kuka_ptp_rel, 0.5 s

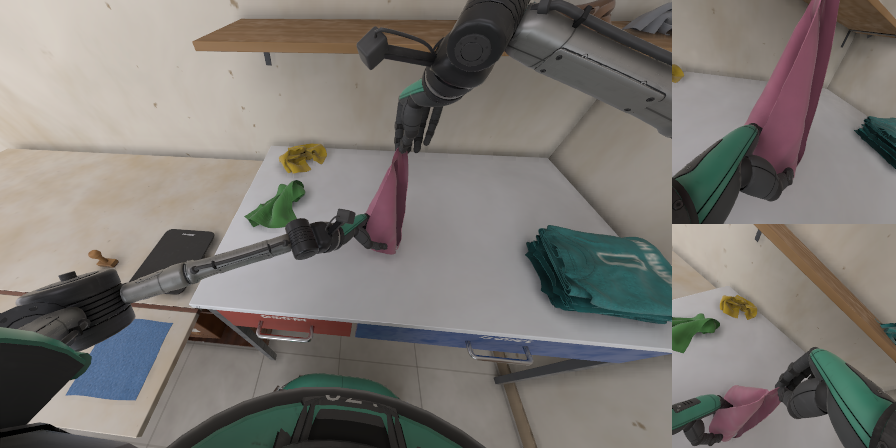R joints 93 41 -73 112 62 -89 62, 498 -77 1125, 1 0 -100, 100 9 1, 0, tips 14 49 120, 20 55 125, 4 53 124, -13 49 122, -27 51 109. L joints 41 38 -68 108 34 -28 83, 442 -74 899, -11 -79 -60, -99 13 1, 6, tips 16 -40 122, 21 -60 124, 4 -62 124, -13 -62 122, -28 -64 109. Torso joints 302. Base. Head 6 46. Camera 109 8 1354, 64 7 -76, 10 -99 -1

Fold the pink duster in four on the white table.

L: GRIP(9.3)
L: SET_thumb({thumb_x 0.0, thumb_y -1.8, thumb_z 0.4})
L: SET_index({index_x 0.1, index_y 3.8, index_z 0.1})
L: SET_middle({middle_x 0.0, middle_y 4.3, middle_z 0.3})
L: SET_ring({ring_x 0.0, ring_y 2.7, ring_z 0.0})
L: SET_little({little_x -0.1, little_y 2.4, little_z -0.1})
